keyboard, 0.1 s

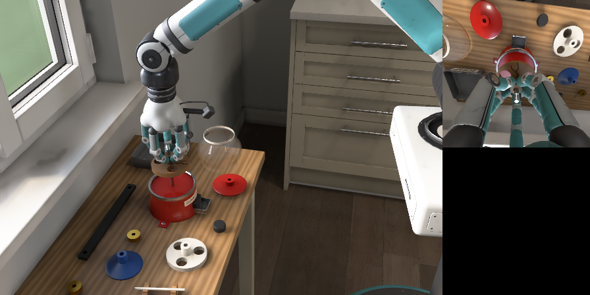R -142 649 911, 0 100 0, -90 0 -43, 15, tips 0 -16 146, 14 -5 145, 9 12 146, -9 14 146, -15 -5 146. Base. Camera 801, -2 57 82, 100 4 0

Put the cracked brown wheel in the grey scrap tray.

> r20 x15 thumb 0 2 -1 index -2 1 -2 middle -2 -2 -2 ring 1 -2 -2 little 3 1 -3
